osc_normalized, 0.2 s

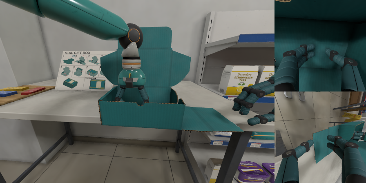R 466 -272 49, -1 67 -74, 0 74 67, 36, tips 0 -27 145, 12 26 146, -12 26 147. L 524 55 18, 1 -1 -100, 0 100 -1, 26, tips 0 21 143, 12 -22 145, -12 -22 145. Base. Head 5 18. Camera 194 8 192, 95 9 -30, 9 -100 0

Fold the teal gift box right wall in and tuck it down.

[0.006, 0.027, -0.140, 0.000, 0.000, 0.000, 0.43, 0.000, 0.000, 0.000, 0.000, 0.000, 0.000, 0.000, 0.000, 0.000, 0.000, 0.000, 0.000, 0.000, 0.000, 0.000, 0.47, 0.000, 0.007, 0.005, 0.000, 0.000, 0.000, 0.000, 0.000, 0.000, 0.000, 0.000, 0.000, 0.000, 0.000]
